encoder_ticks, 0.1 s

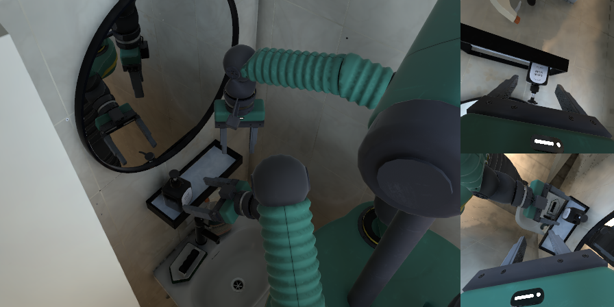R joints -35 10 -25 96 4 75 59, 447 -109 1436, 1 0 -100, 76 65 1, 56. L joints -35 36 16 129 -115 65 159, 508 -16 1275, 89 14 -43, -16 99 0, 92. Torso joints 940. Base. Camera 53 422 2218, 39 -50 -77, -78 -62 0
1647,2159,1762,3135,2096,2903,2719,56,1647,2459,2229,3513,737,2788,3862,92,940,0,0,2048

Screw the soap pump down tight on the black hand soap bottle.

done
